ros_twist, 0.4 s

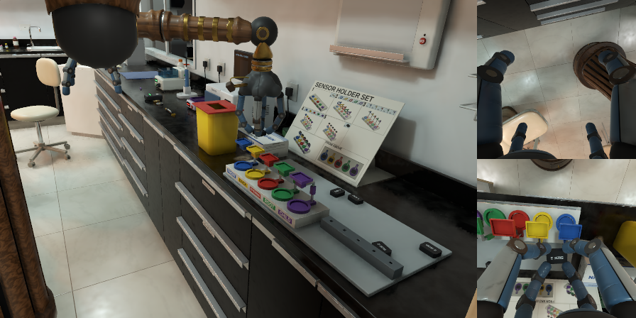R 619 -307 178, 4 -1 -100, 96 27 4, 37, tips 0 -27 178, 29 -1 179, 0 29 179, -29 0 178. L 507 267 263, 0 0 -100, 0 -100 0, 195, tips 0 110 179, 110 0 179, 0 -110 179, -110 0 179. Base. Camera -336 -696 506, 83 40 -39, 45 -89 4

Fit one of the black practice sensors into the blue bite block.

right_twist: {linear: {x: 0.006, y: 0.072, z: 0.013}, angular: {x: 0.01, y: 0.00, z: -0.18}}
right_gripper: {position: 0.022}
right_thumb: {thumb_x: 0.000, thumb_y: 0.000, thumb_z: 0.000}
right_index: {index_x: 0.003, index_y: 0.001, index_z: 0.001}
right_middle: {middle_x: 0.000, middle_y: 0.003, middle_z: 0.001}
right_ring: {ring_x: -0.002, ring_y: -0.003, ring_z: 0.002}
left_twist: {linear: {x: 0.000, y: 0.000, z: 0.000}, angular: {x: 0.00, y: 0.00, z: 0.00}}
left_gripper: {position: 0.195}
left_thumb: {thumb_x: 0.000, thumb_y: 0.000, thumb_z: 0.000}
left_index: {index_x: 0.000, index_y: 0.000, index_z: 0.000}
left_middle: {middle_x: 0.000, middle_y: 0.000, middle_z: 0.000}
left_ring: {ring_x: 0.000, ring_y: 0.000, ring_z: 0.000}
cmd_vel: {linear: {x: 0.000, y: 0.000}, angular: {z: 0.000}}
